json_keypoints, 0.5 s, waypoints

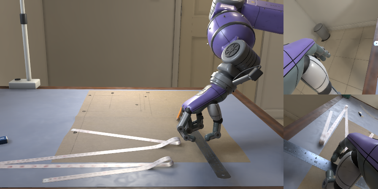R 567 -326 30, 13 17 -98, 76 -65 -1, 11, tips 18 29 107, 18 66 108, 6 44 63, -10 42 56. L 539 -30 223, 0 0 -100, -100 0 0, 96, tips 15 12 123, 21 -106 124, 4 -106 125, -13 -107 122. Camera 1137 17 334, -70 -66 -28, -69 73 1
{"right": {"points": [551.1, -345.9, 147.4, 555.3, -316.0, 30.3, 578.4, -335.9, 30.0], "thumb": [18.1, 29.5, 106.9], "index": [18.3, 65.6, 108.1], "middle": [6.1, 44.5, 63.2], "ring": [-10.1, 42.2, 56.2]}, "left": {"points": [539.2, -29.9, 343.3, 481.2, -30.1, 223.3, 597.2, -29.9, 223.3], "thumb": [15.0, 12.0, 123.1], "index": [21.1, -105.6, 124.2], "middle": [3.9, -106.2, 125.3], "ring": [-12.6, -106.9, 121.5]}}

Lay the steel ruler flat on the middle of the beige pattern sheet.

{"right": {"points": [486.3, -517.8, 161.9, 490.4, -491.4, 44.5, 507.3, -502.0, 44.4], "thumb": [18.9, 41.4, 101.3], "index": [19.9, 53.9, 102.6], "middle": [6.1, 44.6, 62.9], "ring": [-10.0, 42.3, 55.9]}, "left": {"points": [539.3, -29.9, 343.2, 481.3, -30.0, 223.2, 597.3, -29.8, 223.2]}}
